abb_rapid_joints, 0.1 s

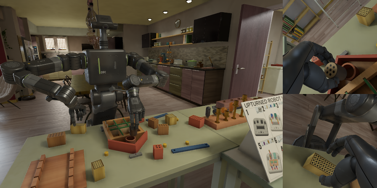R joints 75 68 -100 117 -69 80 72, 238 -267 78, 0 1 -100, -87 50 1, 54, tips 15 12 125, 24 81 125, 6 81 125, -10 40 66, -22 39 59. L joints 68 14 -78 87 37 -75 59, 528 -39 119, 0 0 -100, -97 25 1, 32, tips 15 -21 124, 24 -68 125, 6 -69 125, -10 -42 56, -22 -42 51. Torso joints 355. Base. Camera 1147 -336 462, -84 47 -26, 49 87 -1
T_ROB_R: MoveAbsJ [74.9,68.2,-99.9,117.3,-69.3,79.5,72.4], vmax, fine, tool0;
T_ROB_R: g_MoveTo 54.0;
T_ROB_R: Set_thumb [14.5,12.1,124.6];
T_ROB_R: Set_index [23.5,80.8,125.3];
T_ROB_R: Set_middle [5.9,81.3,125.0];
T_ROB_R: Set_ring [-9.7,39.9,65.8];
T_ROB_R: Set_little [-21.5,39.4,59.3];
T_ROB_L: MoveAbsJ [67.8,13.7,-77.8,87.5,36.8,-74.8,58.7], vmax, fine, tool0;
T_ROB_L: g_MoveTo 32.2;
T_ROB_L: Set_thumb [15.2,-21.3,124.4];
T_ROB_L: Set_index [24.1,-68.2,125.4];
T_ROB_L: Set_middle [6.0,-68.6,125.0];
T_ROB_L: Set_ring [-10.1,-42.1,56.4];
T_ROB_L: Set_little [-21.8,-41.7,51.3];
Set_torso [355.0];
Set_base [0.0,0.0,0.0];

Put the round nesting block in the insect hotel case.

T_ROB_R: MoveAbsJ [75.0,68.1,-99.9,117.3,-69.3,79.6,72.6], vmax, fine, tool0;
T_ROB_R: g_MoveTo 54.1;
T_ROB_R: Set_thumb [14.6,11.9,124.6];
T_ROB_R: Set_index [23.5,81.0,125.3];
T_ROB_R: Set_middle [5.9,81.4,124.9];
T_ROB_R: Set_ring [-9.8,40.3,65.4];
T_ROB_R: Set_little [-21.3,39.5,59.3];
T_ROB_L: MoveAbsJ [67.3,11.5,-78.3,86.1,35.5,-74.2,58.9], vmax, fine, tool0;
T_ROB_L: g_MoveTo 17.4;
T_ROB_L: Set_thumb [16.3,-34.7,121.8];
T_ROB_L: Set_index [22.9,-60.5,123.5];
T_ROB_L: Set_middle [6.0,-63.1,123.5];
T_ROB_L: Set_ring [-10.6,-41.6,56.9];
T_ROB_L: Set_little [-21.2,-40.8,51.9];
Set_base [0.0,0.1,0.0];
